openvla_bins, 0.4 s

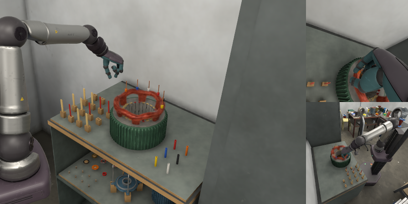R -177 -118 1466, -7 85 52, 88 -19 43, 4, tips 15 33 124, 16 60 126, 6 44 75, -10 40 66, -22 39 59. Base. Camera 951, 7 -84 -54

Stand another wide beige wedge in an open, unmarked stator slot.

69 145 186 134 83 99 11 128 128 128 128 128 128 128 128 128 128 128 128 128 128 128 128 128 128
